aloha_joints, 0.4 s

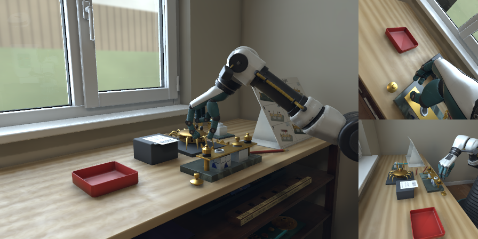R joints 31 2 100 -1 -91 4, 568 -250 137, 1 0 -100, 100 -9 1, 24, tips 15 27 124, 24 67 125, 6 66 125, -10 41 65, -22 39 59. Torso joints 318. Base. Camera 384 495 317, 32 -93 -18, -95 -32 -2
[0.535, 0.039, 1.753, -0.017, -1.581, 0.077, 0.25, 0.015, 0.027, 0.124, 0.024, 0.067, 0.125, 0.006, 0.066, 0.125, -0.010, 0.041, 0.065, -0.022, 0.039, 0.059, 0.318, 0.000, 0.000, 0.000]

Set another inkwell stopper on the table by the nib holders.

[0.444, 0.297, 1.878, 0.112, -1.639, 0.317, 0.25, 0.015, 0.027, 0.124, 0.024, 0.067, 0.125, 0.006, 0.066, 0.125, -0.010, 0.040, 0.066, -0.021, 0.039, 0.059, 0.318, 0.000, 0.000, 0.000]
